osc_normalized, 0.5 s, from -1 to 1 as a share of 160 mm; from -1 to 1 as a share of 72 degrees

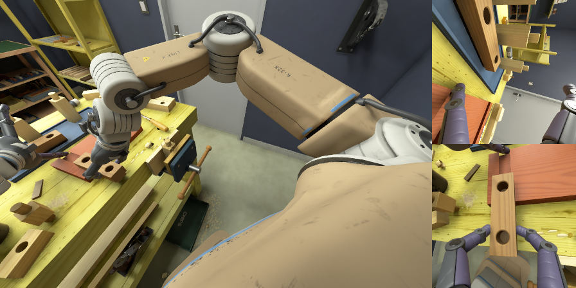R 472 47 951, 37 41 -84, 45 -86 -23, 39, tips 0 -28 145, 0 27 146. L 689 163 996, 92 -25 -31, 34 9 93, 126, tips 0 102 126, 0 -80 145. Base. Head -40 48. Camera 87 -50 1322, 51 -43 -74, -64 -77 0

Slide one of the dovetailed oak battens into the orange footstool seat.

[0.070, 0.086, 0.000, 0.004, 0.004, -0.012, 0.62, 0.000, 0.000, 0.000, 0.000, 0.000, 0.000, -0.093, -0.037, -0.001, 0.000, 0.000, 0.000, -1.00, 0.000, 0.000, 0.000, 0.000, 0.000, 0.000, 0.000, 0.000, 0.000, 0.000, 0.000]
